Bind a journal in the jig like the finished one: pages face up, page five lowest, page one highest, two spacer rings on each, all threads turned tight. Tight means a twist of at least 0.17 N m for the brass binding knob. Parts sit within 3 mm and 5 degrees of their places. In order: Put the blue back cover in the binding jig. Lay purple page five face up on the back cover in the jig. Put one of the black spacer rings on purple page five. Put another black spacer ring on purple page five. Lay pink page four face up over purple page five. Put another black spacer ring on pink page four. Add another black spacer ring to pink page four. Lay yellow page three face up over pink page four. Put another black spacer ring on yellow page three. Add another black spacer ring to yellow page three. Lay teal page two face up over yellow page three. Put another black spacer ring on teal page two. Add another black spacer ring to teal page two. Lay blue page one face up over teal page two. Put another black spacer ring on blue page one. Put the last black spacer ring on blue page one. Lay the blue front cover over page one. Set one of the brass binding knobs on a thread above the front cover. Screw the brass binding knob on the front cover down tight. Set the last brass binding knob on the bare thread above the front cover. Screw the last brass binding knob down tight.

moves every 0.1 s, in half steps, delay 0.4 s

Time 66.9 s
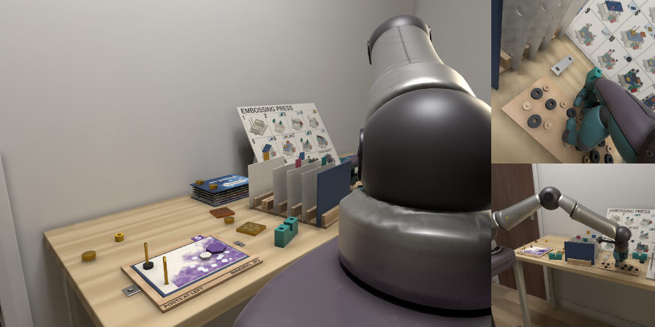C513 R576575474500600500419500558012t517528606i517566608m506543574r490540566l479539559e565482392

Rt500499499i500499499m500500498r500500498l500500499
Rm500500497r500500497l500500498
R499490497t500502499i500497499m500500497r500500497l500500497
R499478497m500500497r500500498
R497462497m500500497r500501498l500501498
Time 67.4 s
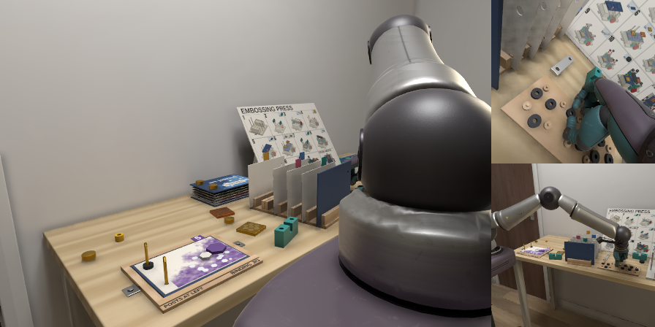C513 R576575474500600500419500558006t518531606i518560608m506543574r490540566l479539559e565482392

R494448494t500502500
R481424486504498501500
R467402477506496502500i500497499
R451386468508496502500r499500499
R442382459508494502500
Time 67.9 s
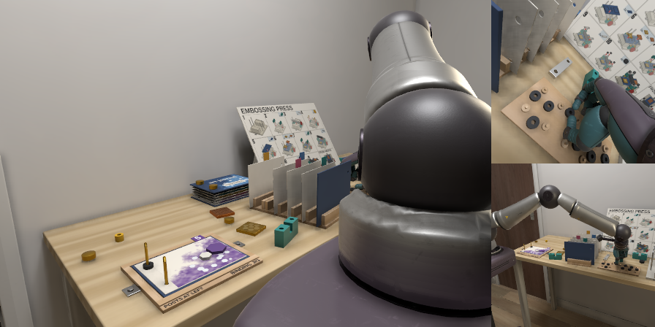C513 R576571474500600500419499558004t518532606i518559607m507543569r490540562l479540556e565481392

R433386452510492503500e454404438
R427392444510490503500
R421404436508488502500
R416416426505486504500
R413434416503482503500
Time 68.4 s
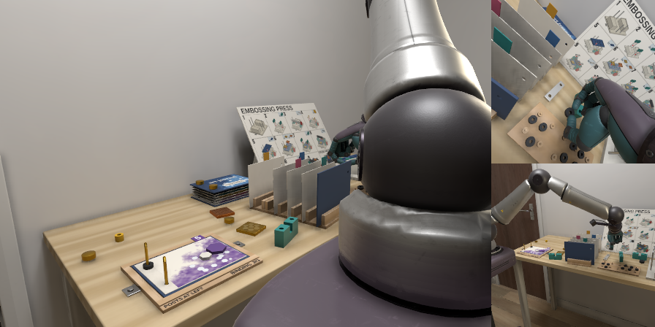C513 R568550469498600505417496556004t518532607i518559608m507543569r490541561l478540555e560465384

R409450409501480503500
R407468402501476503500
R406484398499474502500
R407500396497474501500
R407510396497474501500
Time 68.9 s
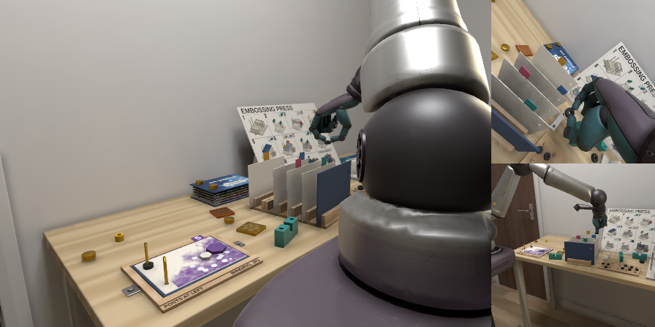C513 R551532455496599510412492547004t518532607i518559608m507543569r490541561l478540555e551447368

R407516396496476501500
R407518396496476499500
R406522398497476497500
R406524398497476495500
R408526398499476496500
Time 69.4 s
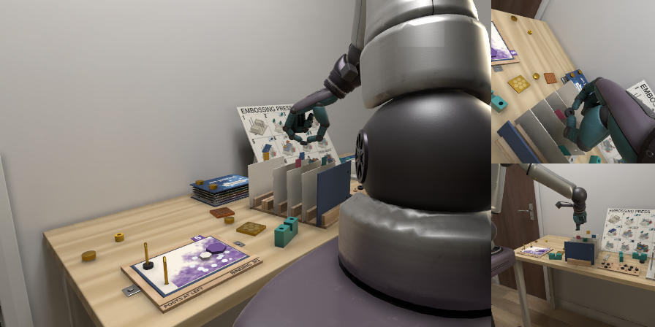C513 R531531434493599509405491530004t518532607i518559608m507543569r490541561l478540555e544437353

R408528398499474496500
R408530398497474497500
R409532401497474497500
R410532399497472497500
R410532399497472495500
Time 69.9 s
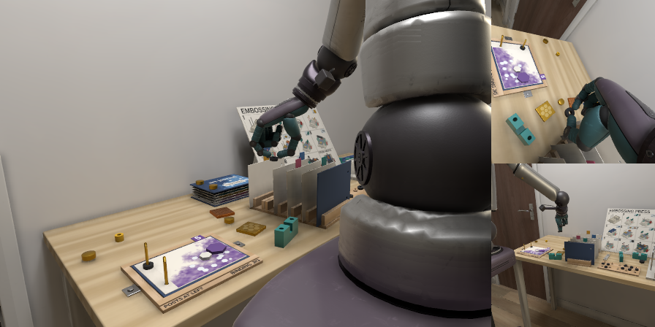C513 R511536413495600506401494514004t518532607i518559608m507543569r490541561l478540555e540432341

R410532399497472495500
R410534399497472497500
R412534399497470497500
R412536399497470497500
R414536400499472497500
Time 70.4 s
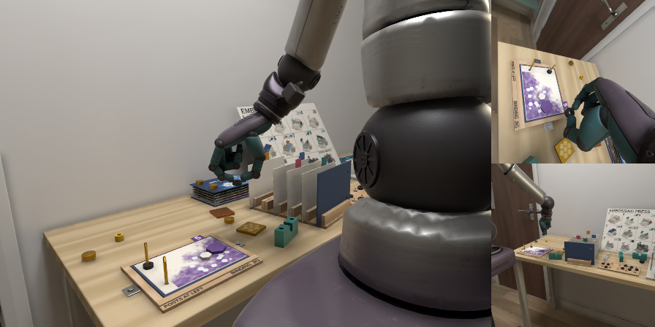C513 R491543391497600503400497494004t518532607i518559608m507543569r490541561l478540555e537430335

R418538406498474499500
R438538424498478499500
R456534447498484499500
R477524472
R491512487
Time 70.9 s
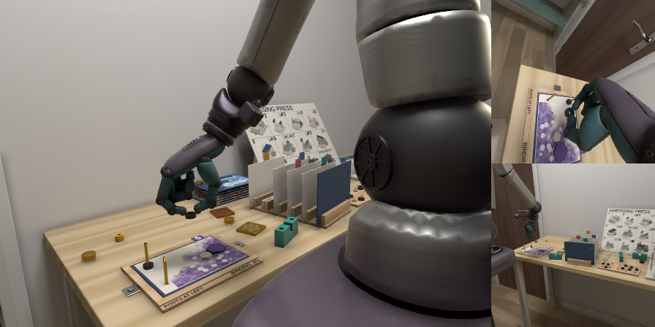C513 R472550370500600501404500473004t518532607i518559608m507543569r490541561l478540555e533431336

hold
hold
hold
hold
hold
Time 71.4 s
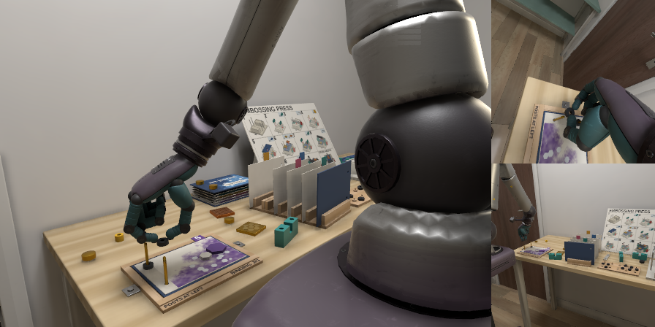C513 R465556362500600500407500465004t518532607i518559608m507543569r490541561l478540555e528433342

R502500501
R503500503
hold
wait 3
R499514502
R498528506
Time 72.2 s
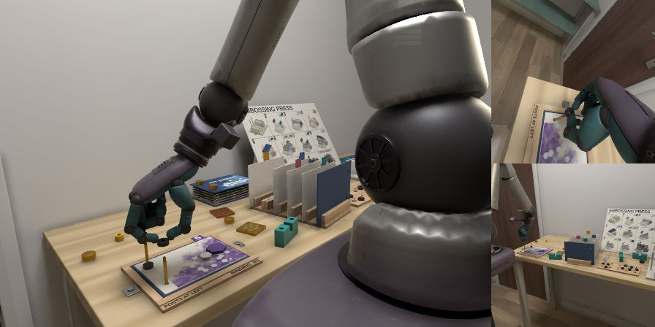C513 R465556362500600500406500465004t518532607i518559608m507543569r490541561l478540555e528433342

R498536506
R501536504
R502532501
R503532499
R503538499e486520538
R501544498
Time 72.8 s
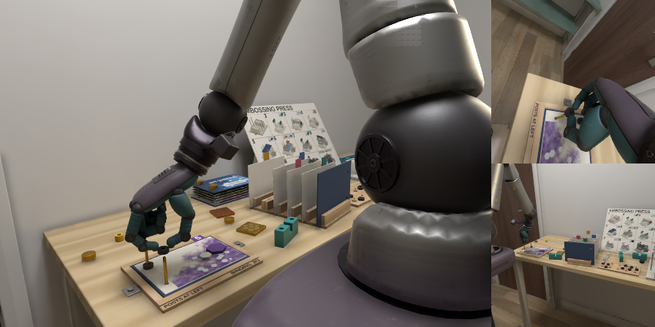C513 R464561363500600500407500465004t518532607i518559608m507543569r490541561l478540555e527434347

R502546501
R502542501
R502528501
hold
hold
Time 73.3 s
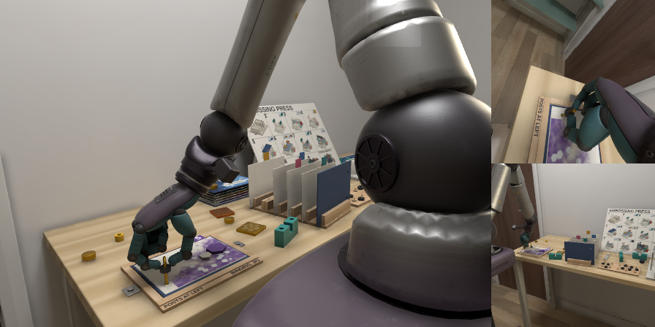C513 R464569363500600500406500465003t518532607i518559608m507543569r490541561l478540555e524439355

hold
Ri500498499
Ri500499500
Rt500499500i500501500
Rt500496500i500503500
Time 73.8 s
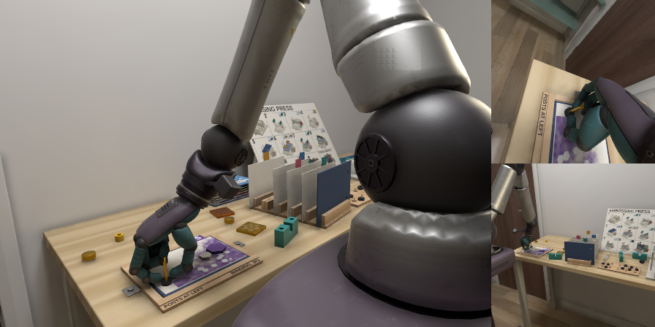C513 R464574363500600500406500465003t518532607i518559608m507543569r490541561l478540555e523442361

Rt500494501i499506500
Rt500496500i499506500m500500503r500500502l500500502
Rm500500504r500499503
Rm500500504
R503496499r500500502l500500502
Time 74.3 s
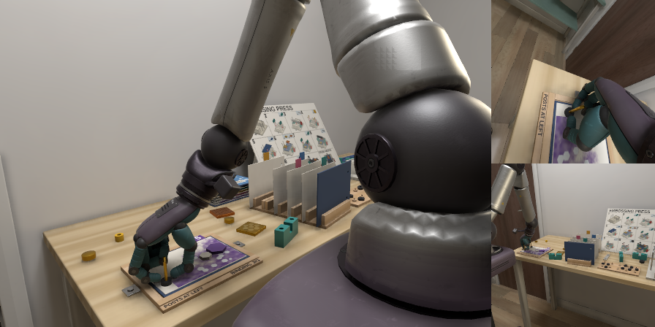C513 R464574363500600500406500465007t518530607i518561608m507543569r490541561l478540555e523442361

R503476499m500500502r500500502
R503452499
R503428499r500500501l501499501
R501418498
R501418498
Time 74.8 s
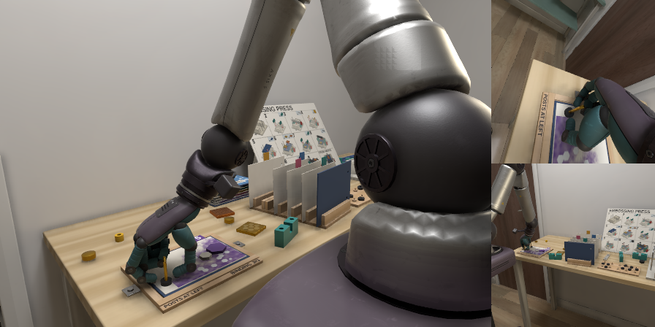C513 R464573363500600500406500465012t518527607i517566608m507543573r490540564l478540558e523442361

R503428499
R503452499
hold
hold
hold
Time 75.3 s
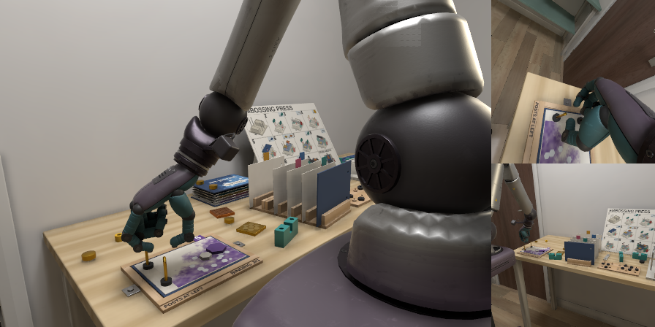C513 R464559363500600500406500465012t518527607i517566608m507543574r490540566l479539559e526435347

R502498501
hold
Rt500500501i500502502
Rt500494509i500509511m499501512
Rt500480517i500524517m498514534
Rt499469515i505532512m499544546
Rt500469506i506524504m501557535
Rt498481500i505511500m502545515
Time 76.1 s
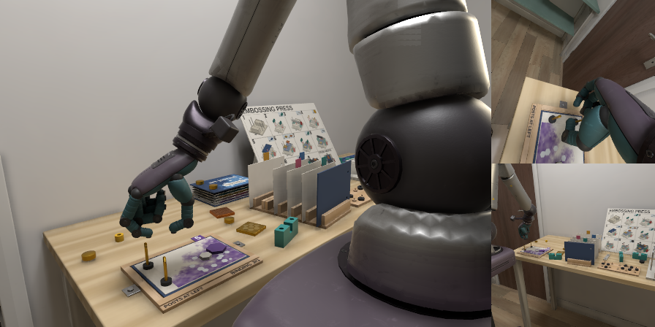C513 R464554363500600500406500465013t518527607i517567609m507543574r490540566l479539559e528432341

Rt498492498i503505499m501523501
Rt498497499
hold
Rm500501500
R503494503501496498500t500517501i500489500m500487500
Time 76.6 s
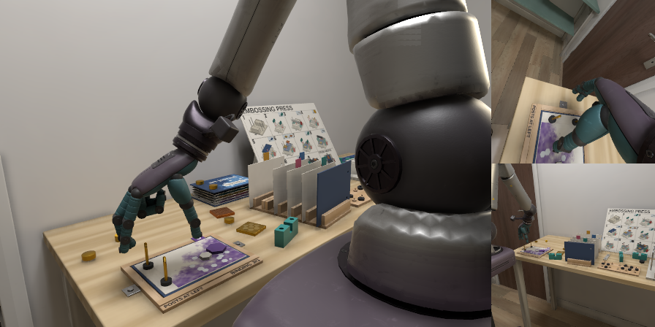C513 R464554363500600500406500465095t517491624i522603625m506598626r490540566l479539559e528432341

R510486509499490496500m500487500
R519480519499480491500t500514501i500489500m500488500
R529482528498472485500t500513500i500489500m500488500
R537486537498464479500t500514500i500488500m500488500
R542490540497460476500t500513500i500489500m500488500
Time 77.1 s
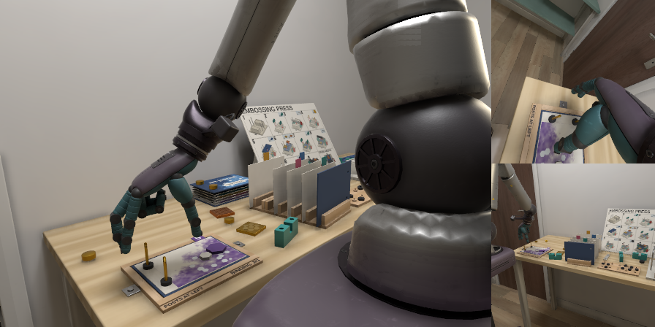C513 R465554363501600500407501464085t515497624i524596626m506598625r490540566l479539559e528432341

R544492541497458476500t500510500i500488500m500488500
R544494541497458476500t500509500i500488500m500488500
R544496541499458475500t500509500i500487500m500488500
R544496541499458475500t500509500i500488500m500488500
R544496541499456475500t500508500i500494500m500495500
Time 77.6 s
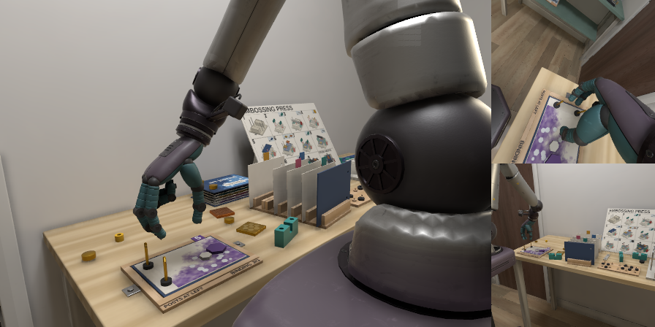C513 R471551370513599500418511443046t515518624i524579626m506579625r490540566l479539559e527433343

R542494540499456475500t500504500i500496500m500495500
R543494538499458475500t500500499m500499500
R543494538499458475500t500503499i500497499m500496499r500501499l500500499
R543494538499458475500t500501500i500500499m500499500r500500501l501500500
R543494538498458474500r500500501l500500501
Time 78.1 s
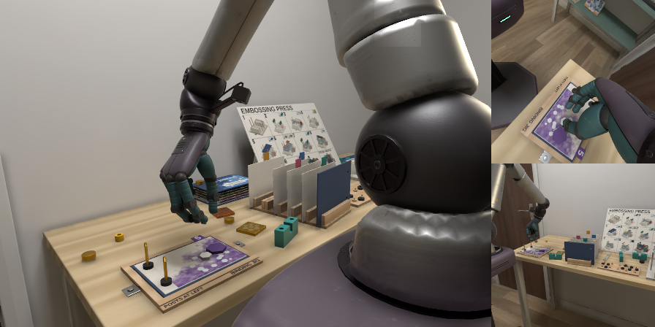C513 R481550379529595506443522421016t515531625i524562626m506563625r490540566l479539559e522436350

R543494538498460472500l500500501
R541496538499460470500
R538496539499460470500
R536496540499460470500
R536496540499462470500
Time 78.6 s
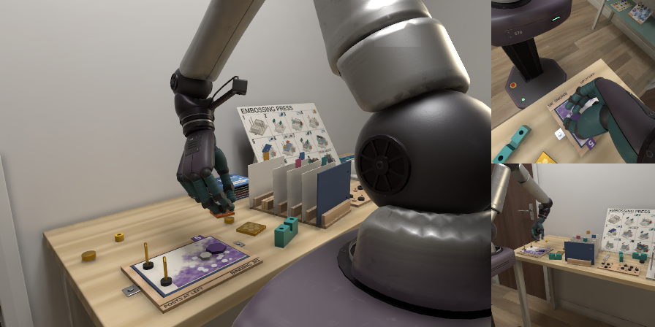C513 R490548387543589516474529408013t515533624i524561625m506560625r490540566l479539560e518440355

R534496540499462470500
R534496540497462470500
R531494541497462470500
R531494541497462470500
R531494541497462470500e467520504
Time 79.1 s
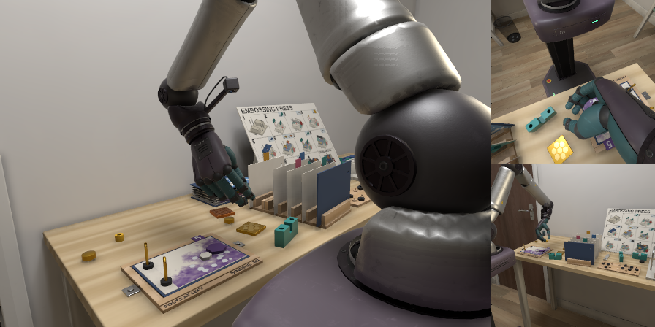C513 R498547396554579529508530405013t515532624i524561625m506560625r490540566l478539560e512444359

R532494539497462470500
R531494541495462469500
R531494541495462469500
R531494541496462467500
R533494542495462469500
